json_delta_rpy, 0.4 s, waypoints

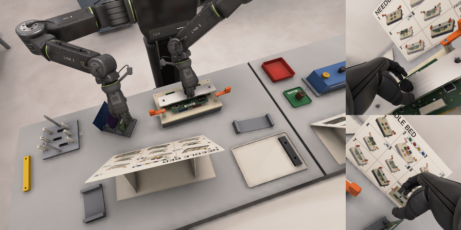R 468 -281 191, 0 0 -100, 100 1 0, 36, tips 13 15 105, 20 64 105, 6 64 105, -9 34 55, -18 33 50. L 403 -13 127, 3 -1 -100, -99 -13 -3, 39, tips 12 -14 105, 20 -65 105, 6 -65 105, -8 -34 54, -18 -33 49. Base. Camera 841 -171 794, -46 8 -89, 30 95 -7

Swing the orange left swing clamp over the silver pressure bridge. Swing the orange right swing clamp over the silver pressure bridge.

{"right": {"position": {"x": 0.5, "y": 6.3, "z": -3.0}, "rotation": {"roll": 0.1, "pitch": 0.1, "yaw": 4.5}, "grip": 0.58, "thumb": {"thumb_x": 0.0, "thumb_y": -6.5, "thumb_z": 0.0}, "index": {"index_x": 0.0, "index_y": 6.5, "index_z": 0.0}, "middle": {"middle_x": 0.0, "middle_y": 6.0, "middle_z": 0.0}, "little": {"little_x": 0.2, "little_y": 0.1, "little_z": 0.0}}, "left": {"position": {"x": 1.0, "y": 2.8, "z": 17.9}, "grip": 0.60, "thumb": {"thumb_x": 1.0, "thumb_y": 5.0, "thumb_z": 0.0}, "index": {"index_x": 0.0, "index_y": -5.0, "index_z": 0.0}, "middle": {"middle_x": 0.0, "middle_y": -6.0, "middle_z": 0.0}, "ring": {"ring_x": 0.0, "ring_y": 0.0, "ring_z": 1.8}, "little": {"little_x": 0.2, "little_y": 0.0, "little_z": 1.2}}, "base": {"forward": 0.0, "left": -0.1, "turn_left": 0.0}}
